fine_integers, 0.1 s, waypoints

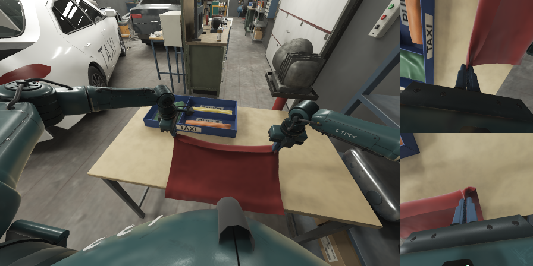R 540 -233 158, 16 -1 -99, 0 -100 1, 4. L 547 209 165, 16 0 -99, -99 1 -16, 4. Base. Head 10 45. Camera 109 14 628, 70 12 -71, 17 -98 0
54004,-23289,15830,31256,-34,2517,436,54675,20944,16471,-21308,21439,-1727,386,0,0,0,1740,7854

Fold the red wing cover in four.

58738,-23243,14459,31125,-37,3610,241,59288,20890,15078,-20923,21056,-2365,203,-23,-57,4,1780,7854
